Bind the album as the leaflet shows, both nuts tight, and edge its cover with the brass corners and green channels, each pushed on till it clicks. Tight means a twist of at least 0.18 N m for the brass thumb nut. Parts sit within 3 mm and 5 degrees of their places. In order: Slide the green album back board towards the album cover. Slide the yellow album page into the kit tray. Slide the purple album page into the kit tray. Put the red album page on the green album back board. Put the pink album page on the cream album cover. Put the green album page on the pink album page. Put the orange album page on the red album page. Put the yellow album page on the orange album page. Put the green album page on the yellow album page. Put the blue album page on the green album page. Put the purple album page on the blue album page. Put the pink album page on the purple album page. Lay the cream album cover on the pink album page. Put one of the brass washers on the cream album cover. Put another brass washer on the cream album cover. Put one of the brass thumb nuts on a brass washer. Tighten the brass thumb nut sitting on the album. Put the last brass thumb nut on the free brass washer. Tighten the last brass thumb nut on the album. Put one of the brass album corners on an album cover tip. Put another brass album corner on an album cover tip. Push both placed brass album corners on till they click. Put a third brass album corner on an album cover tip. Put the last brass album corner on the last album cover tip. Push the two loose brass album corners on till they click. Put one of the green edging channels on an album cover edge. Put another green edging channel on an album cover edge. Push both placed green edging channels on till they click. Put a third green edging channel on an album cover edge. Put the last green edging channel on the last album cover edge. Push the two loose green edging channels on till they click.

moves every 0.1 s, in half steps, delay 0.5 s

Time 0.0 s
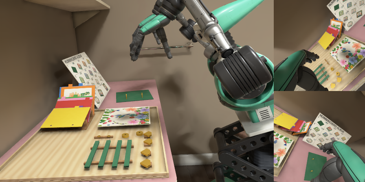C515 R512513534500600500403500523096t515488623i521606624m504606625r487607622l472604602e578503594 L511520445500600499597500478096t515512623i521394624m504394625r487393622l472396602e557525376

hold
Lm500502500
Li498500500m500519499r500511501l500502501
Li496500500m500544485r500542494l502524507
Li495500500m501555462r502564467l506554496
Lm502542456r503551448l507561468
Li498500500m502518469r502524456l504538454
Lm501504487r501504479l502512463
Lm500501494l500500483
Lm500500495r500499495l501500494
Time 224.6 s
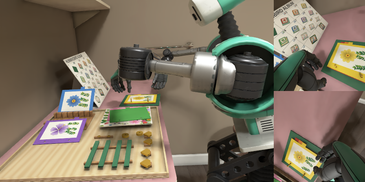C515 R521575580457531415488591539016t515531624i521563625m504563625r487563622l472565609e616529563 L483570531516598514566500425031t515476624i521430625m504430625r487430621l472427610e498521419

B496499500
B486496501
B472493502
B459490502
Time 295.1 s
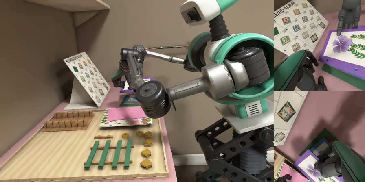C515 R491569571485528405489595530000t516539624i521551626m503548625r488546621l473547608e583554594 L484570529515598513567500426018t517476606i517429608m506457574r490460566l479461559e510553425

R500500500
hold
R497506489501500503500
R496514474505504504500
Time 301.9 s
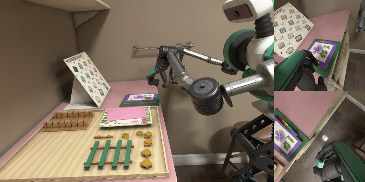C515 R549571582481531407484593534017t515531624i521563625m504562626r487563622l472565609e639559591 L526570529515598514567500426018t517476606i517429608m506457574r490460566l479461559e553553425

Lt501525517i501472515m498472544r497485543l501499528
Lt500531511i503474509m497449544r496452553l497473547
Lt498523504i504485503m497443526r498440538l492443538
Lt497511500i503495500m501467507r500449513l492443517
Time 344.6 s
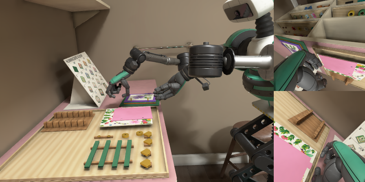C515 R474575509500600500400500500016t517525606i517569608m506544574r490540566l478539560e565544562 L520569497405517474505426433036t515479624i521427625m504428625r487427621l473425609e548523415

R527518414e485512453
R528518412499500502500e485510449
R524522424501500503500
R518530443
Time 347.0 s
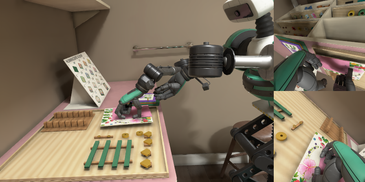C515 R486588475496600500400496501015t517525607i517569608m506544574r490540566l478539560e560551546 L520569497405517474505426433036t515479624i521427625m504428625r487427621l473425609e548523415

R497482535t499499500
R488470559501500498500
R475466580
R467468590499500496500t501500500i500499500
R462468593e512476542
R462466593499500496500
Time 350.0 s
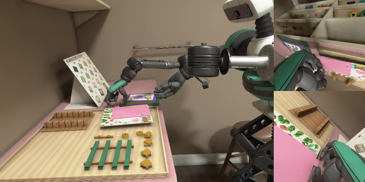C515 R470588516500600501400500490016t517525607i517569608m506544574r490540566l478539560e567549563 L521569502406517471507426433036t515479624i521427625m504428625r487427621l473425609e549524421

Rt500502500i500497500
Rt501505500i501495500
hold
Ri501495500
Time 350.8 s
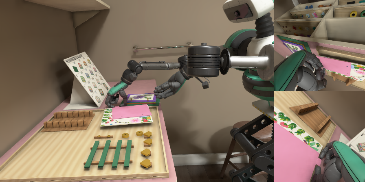C515 R470589516500600501400500490010t517529607i518565608m506544574r490540566l478539560e567549563 L521569502406517471507426433036t515479624i521427625m504428625r487427621l473425609e549524421

Rt502519490i504482488r500500497l501500497
Rt502521489i504482488m500500497
Rt502519491i504482490m500500497r500500497l501501497
Rt502516493i503484492m500500497r500500497
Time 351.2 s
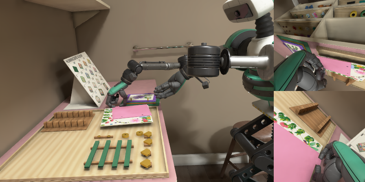C515 R470589516500600501400500490007t518530606i518561608m506543574r490540566l478539560e567549563 L521569502406517471507426433036t515479624i521427625m504428625r487427621l473425609e549524421

Rt502513494i503486493m500500497l500500498
Rt501510495i502489494m500500497r500501498l500500498
Rt500507496i500492496l500501499
R500498500t500503498i498496498m500501500r499501500l500501500
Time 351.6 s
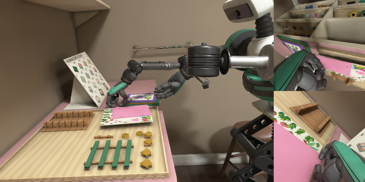C515 R470589516500600501400500490004t518532606i518560607m506544570r490540562l479539556e567549563 L521569502406517471507426433036t515479624i521427625m504428625r487427621l473425609e549524421

R500486500510500501500t501502498i500497498m500500502r499500501l500500501 L498500499
R501474498520500502500m500500503r500500502l500499502 L494502500
R500462494529500503500 L494502500
R500454492532500504500 L496502499
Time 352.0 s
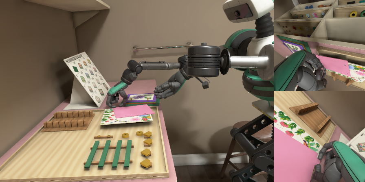C515 R470589516500600501400500490004t517532607i520559608m506544567r491540560l479540554e567549563 L521569502406517471507426433036t515479624i521427625m504428625r487427621l473425609e549524421

R501450490534500504500 L496502499
R502452488535500503500m500500501r500500501l501500501 L494502500
R501454484535500503500 L496502501
R502456482535500503500m500500501 L496502501
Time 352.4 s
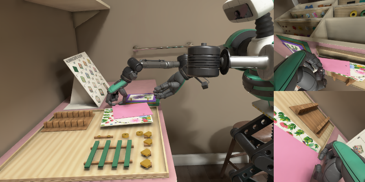C515 R470585516499599510400500490004t517532606i519560608m506544569r490541561l478540555e566547562 L520569502406517471507426433036t515479624i521427625m504428625r487427621l473425609e549524421

R502456480534500504500 L496502501
R503456476536500505500 L496502499
R504458474537500503500 L496502499
R502464473533500502500e485470453 L494502498
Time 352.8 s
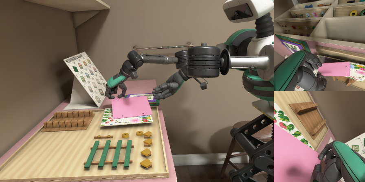C515 R470574514497593537400500490004t517532606i518560607m506544570r490541562l479539557e560540555 L519570502406517471507426433036t515479624i521427625m504428625r487427621l473425609e549525421

R501476484520500502500
hold
hold
hold
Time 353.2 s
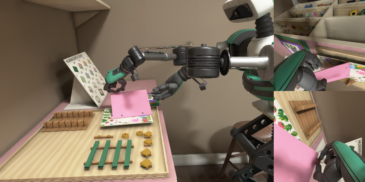C515 R471564511494580560400500490004t518532606i518560607m506544570r490541563l479540557e556534546 L518570502406517471507426433036t515479624i521427625m504428625r487427621l473425609e549525421

L476500497499498497500t500498500i500502500m500503500r500503500l500503500
L454502492499496497500t500496500i500505500m500505500r500505500l500505500
L451506489m500505500r500505500l500505500
L461506490t500496500i501505500m500505500r500505500l500505500
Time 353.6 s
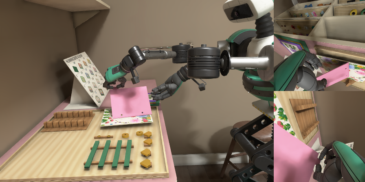C515 R471561509494574567400500490004t518532606i518560607m506544570r490541563l479540557e555531542 L518571502406517471507426433036t515479624i521427625m504428625r487427621l473425609e549525421

L477502493t500497500i501505500m500505500r500505500l500505500
Lt500497500i500505500m500505500r500505500l500505500
Lt500497500i500505500m500505500r500505500l500505500
Lt500496500i500505500m500505500r500505500l500505500
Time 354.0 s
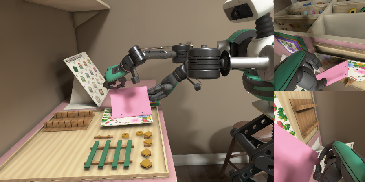C515 R470561509494574567400500490004t518532606i518560607m506544570r490541563l479540557e555531542 L510571501407518469507425434029t515476624i520431625m504432625r487431621l472429609e548526419

Lt500496500i500505500m500505500r500505500l500505500
Lt500496500i500505500m500505500r500505500l500505500
Lt500496500i500505500m500505500r500505500l500505500
Lt500496500i500505500m500506500r500505500l500505500
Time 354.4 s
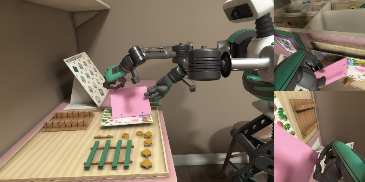C515 R471561509494574567400500490004t518532606i518560607m506544570r490541563l479540557e555531542 L507572500407518469507425434020t515472624i521437625m504438625r487437622l472435609e548526418

Lt500496500i500506500m500506500r500505500l500505500
Lt499496500r500504500
Lt499496500r500503500
Lt500499500r500502500l501502500
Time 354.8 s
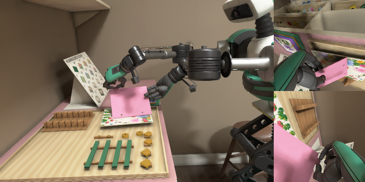C515 R471561509494574567400500490004t518532606i518560607m506544570r490541563l479540557e555531542 L507572500406518469507425434009t515467624i521443626m504444626r487443622l472442609e548526418

Lt502485494i499509496m500506497r500505500l501505500
Lt504470485i498517492m501510494r501505498
Lt506460477i498522488m501513492r501507497
Li498520489m501512493r502508496l501502499
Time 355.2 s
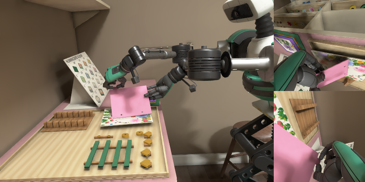C515 R471561509494574567400500490004t518533606i518560608m506544570r490541563l479540557e555531542 L507572500407518469507425434000t515464625i521449626m504448626r487448622l472447609e548526418

R500498500t501501500i500497499 Li497521489r501507497l501503499
R501488496i500499500 L500500500500500500500i498521489
R502472494498500499500t500499500i500501500 Ll501502499
R503444499489500501500t500498500i500502500 Lm503511494
R506424508479500502500t500498499i500503500 L503498499
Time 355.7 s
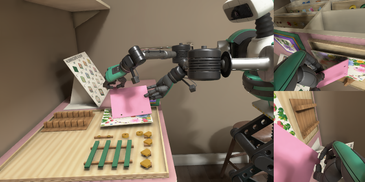C515 R471561509494574567400500490004t518533606i518560608m506544570r490541563l479540557e555531542 L507572500406518470507425434000t515462624i521451625m505450625r487450622l472450610e548526418

R514422528470500501500t499498499i499504500
R524438543464500501500t499493500i499508500m500500502r500500502l500500501
R532458558460500500500m500500503l500500502e532500584
R540472567460500500500m500500503
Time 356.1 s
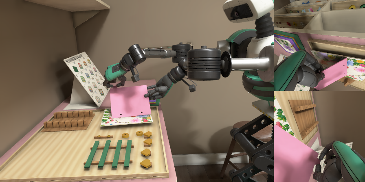C515 R471557508494575566400500490005t518531607i518561608m506544570r490541563l479540557e555529542 L507572500406518470507425435000t515461623i521450625m502451625r487452621l473452609e548526418

R545476571460500500500r500500502l500500502 L501496503
R547478571462500501500m500500501 L503488505
R549480572462502501500 L501458509
R555484572460502500500 L505432512t504463478i498524487e503464505
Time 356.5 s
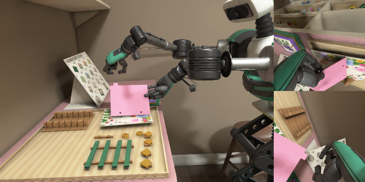C515 R474543514492588547401496490014t517526606i517567608m506544571r490541563l479539557e560527555 L507572500406518470507425435000t515461623i521450625m502451625r487452621l473452608e548526418

R570490572463500499500 L528422505
R585496571467500498500e603510580 L558426497
R595500565471500499500 L579436489
R593504557475500499500 L585448485
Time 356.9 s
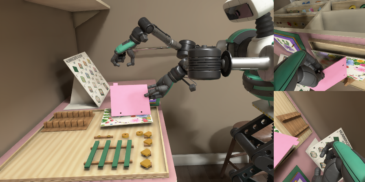C515 R484538528491597521401492492018t517524606i517570608m506544574r490541566l479539560e571531573 L507570501406518470507425435000t516461623i521450625m502452625r487453621l473452608e549524419

R560506536485500500500 L556472488
R523504514494500498500
R502504501 L499502497
hold
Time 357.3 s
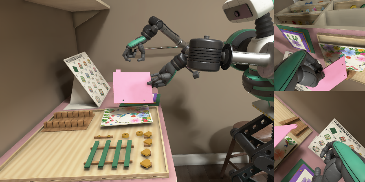C515 R499536542490599495401490494018t517524606i517570608m506544574r490541566l479539560e593534590 L515554501406518470506425434000t516460623i520449625m502452624r488454621l473452608e550516419

Lt503463479r501502499
hold
L502498501
hold
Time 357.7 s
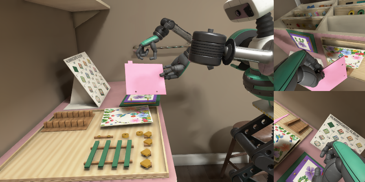C515 R510537548489599487401488495018t517524606i517570608m506544574r490541566l479539560e604533595 L525549499406518470507425434000t516460623i520449625m502452624r488454621l473452608e550514419

Rt500499501i499501502m500500501
Rt501495509i499508511m500501512r499500503l500499501
Rt502482517i501522517m498512533r499501525l501497513
Rt499471516i503529514m498541547r496526551l499509538
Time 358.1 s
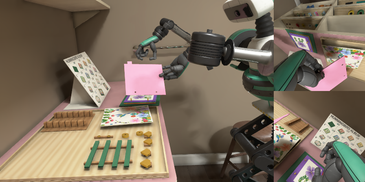C515 R510537548490599486401489495018t517524606i517570608m506544574r490541566l479539560e604533594 L525549499407518470507425434000t516461623i520449625m502452625r488454621l473452608e550514419

Rt500471508i504522506m498554538r496552551l495542546
Rt497481500i504510500m500545517r497563529l492565528
Ri502505499m500525502r501536507l494555505
Ri501504499m500513499r502518498l499525495 Lt502463479i498525486r500501499
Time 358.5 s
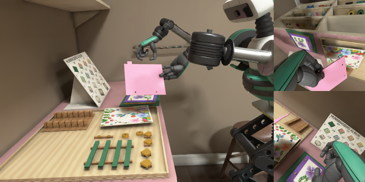C515 R510537548490599486401490495023t518521612i516575616m506543581r490540568l479539561e603533594 L525549499407518469507425434000t516461623i520449625m502452625r488454621l473452608e550514419

Rr501508498l500509496
B502497497
B509487488
B517475476
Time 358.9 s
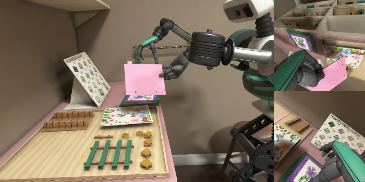C515 R510537548490599486401490495095t517489624i521602625m504597626r486595624l473588609e603533594 L525549499407518469507425434000t516461623i520449625m502452625r488454621l473452608e550514419

B522466468
B523465467
B520471473
B512483483
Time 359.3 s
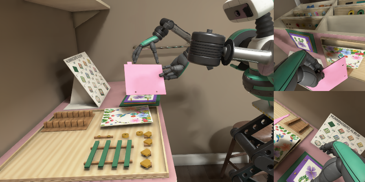C515 R510537548490599487401489495096t515488623i521605624m504606625r488606622l472602603e604533595 L525549500406518470507425434000t516461623i521450625m502452625r488453621l473452608e549514420

hold
hold
hold
hold
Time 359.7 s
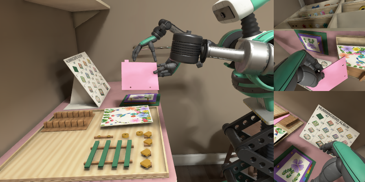C515 R509538577489599487401490505096t515488623i521606624m504606625r488607621l472603603e607533615 L519550527404518479500424434000t516461623i521450625m502452625r488453621l473452608e536514446

hold
Lt502463479m503511494r500501500
hold
hold
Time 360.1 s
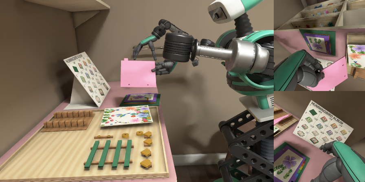C515 R510537581489599488401489507096t515488623i521606624m504606625r488607621l472603603e608533617 L519549531404518480499425434000t516461623i521450625m502452625r488453621l473452608e535514448

Li497525486m501510495r501503499
hold
hold
hold
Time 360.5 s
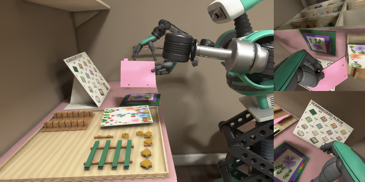C515 R509538582489599487401490507096t515488623i521606624m504606625r488607621l472603603e608533617 L519550532404518480499425434000t516461623i521450625m503451625r488452621l473452608e534514449

hold
hold
hold
hold
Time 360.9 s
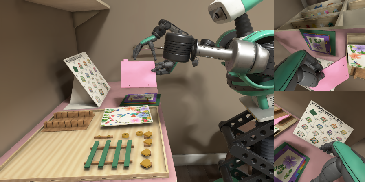C515 R509537581489599488401490507096t515488623i521606624m504606625r488607621l472603603e608533617 L519549531404518480499425434000t516461623i521450625m503451626r488452622l473452608e534514449

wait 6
Lt501464480m502510494r500504498
hold
R501496498t500507501i500495501m500498500r500497500l500498501 L503494499t501464479m500508495
R500470492497494497500t500512501i500490501m500492500r500492500l500493503 L508464496506510494500m496503498
R501440484495488496500t500516501i500486501m500488500r500488500l500490505 L516430490515520486500
R501422477494484494500t499513500i500488500m500488500r500488500l500489504 L517416486520524483500m499508496
R501422475492482493500t499513500i500489500m500488500r500488500l500488502 L517422486521524481500m500510495
R500426475492480493500t500514500i500489500m500488500r500488500l500488501 L518436489519526481500
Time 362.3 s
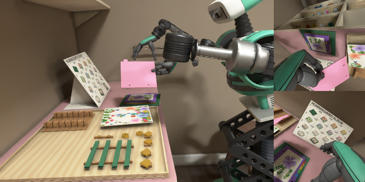C515 R509537581489599488401490507096t515488623i521606624m504606625r488607621l472603603e608533617 L519549531404518480499425434000t516461623i521450625m508451625r487453622l473452608e534514448

R500432473490480491500t500508500i500489500m500488500r500488500l500490500 L518450489519526481500m501510494
R499440468490478491500t500505500i500489500m500488500r500488500l500497500 L516462488521524481500m503511493
R500454466490476491500t500503500i500495500m500493500r500495500l500497500 L516472488521524481500m503512493
R500470466488476492500i500496500m500495500r500495500 L516482488518526483500
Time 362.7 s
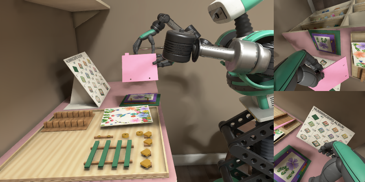C515 R510527578493598483400493500074t515504624i521591626m504595625r488595621l473591608e601532615 L521538530404528494485432429000t515461623i521450625m504450626r487452622l473452609e534513440

R501484469488478492500t500503500m500497500 L516492488518526483500
R501496469488478490500i500497500m500499500 L516502490519526481500m500508496
R500504466488476490500t501511498i500493499m500497499 L516506490519526481500m499507497
R500512466488476490500t500501500i500499500m500499500e485502489 L514510488519524481500
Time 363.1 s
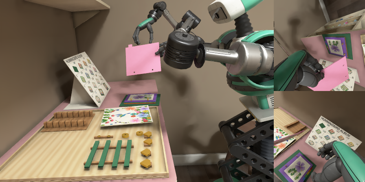C515 R510512572502597476401498485048t515515624i521577626m504580625r488580621l473578609e588527609 L525527529410541516462446425000t515461623i521450625m502451625r487453621l473452608e533516428

R500516466488478490500i500502500e485506489 L514512488521524481500m500509495e516548457
R502514467490478491500 L516512490521526481500
R502510467490476491500 L516508490519526481500
R500504466488476492500 L514504490519526481500
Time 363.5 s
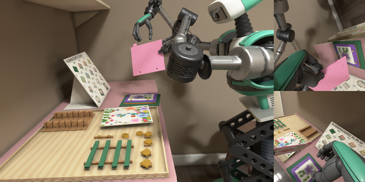C515 R511508564515594469406503465040t515519624i521573626m504575625r488575622l473577609e580525604 L530526527424550542439466429000t515461623i521450625m505451626r487453621l473452608e535528416

R499502468488478492500 L511502491518524483500t502464480m501510494r502504498
R500500479494486494500 L508500494512516489500
hold
Lm503511493
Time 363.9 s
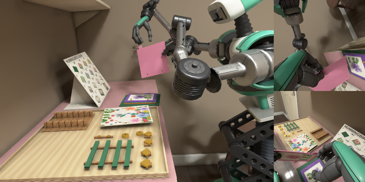C515 R511511557525590465413506451038t515520624i521573625m504574625r488575622l473577609e577526602 L533528525438552559425483436000t515461623i521450625m504451626r487452622l473452609e537536409

hold
hold
Lt501464480m501509495
R506512494499498502500t500505500i500495500m500495500r500495500l500496500
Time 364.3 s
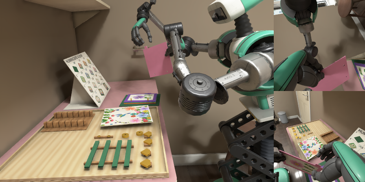C515 R511512551536586464422507438039t515520624i521573625m504574625r488575622l473577609e572527597 L536528524456550575414500449000t515461623i521450625m502452625r488453621l473452608e540545406

R519538481501494503500
R527556473501492503500i500495500m500495500r500495500
R525556474501494503500t500504500i500495500m500495500r500495500l500496500
R518542483t500504500i500495500m500495500r500495500l500496500
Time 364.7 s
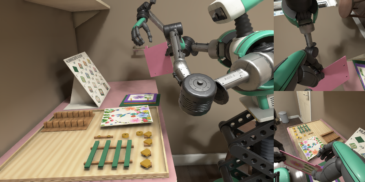C515 R512512551536586464422507438039t515520624i521573625m504574625r488575622l473577609e572527598 L536528524456550574414500449000t515461623i521450625m504451625r488453621l473452608e540545406

R509520492t500504500i500495500m500495500r500495500l500495500
Rt500504500i500495500m500495500r500495500l500495500
Rt500504500i500495500m500495500r500495500l500495500
Rt500504500i500494500m500495500r500495500l500495500
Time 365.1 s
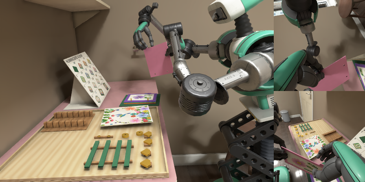C515 R515520547536587466424506435029t515524624i521568625m504569625r488570622l473573609e575534601 L536529524456550574414500449000t515461623i521450625m505451625r488453621l473452608e540545406

Rt500504500i500494500m500495500r500495500l500494500
Rt500504500i500494500m500495500r500495500l500494500
Rt500505500i500494500m500495500r500495500l500494500
Rt500505500i500494500m500495500r500495500l500494500
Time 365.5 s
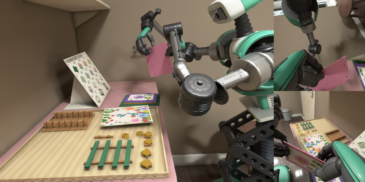C515 R517524545536587466424506435018t515529624i521562626m504562625r488563622l473567610e577536602 L536528524456550574414500449000t515461623i521450625m505451625r488453621l473452608e540545406

Rt500505500i500498499m500495500r500495500l500494500
Rt500505500
Rt500505498i500494498m500498499r500496500l500496500
Rt502521491i499485495m501495497r500495500l500496500
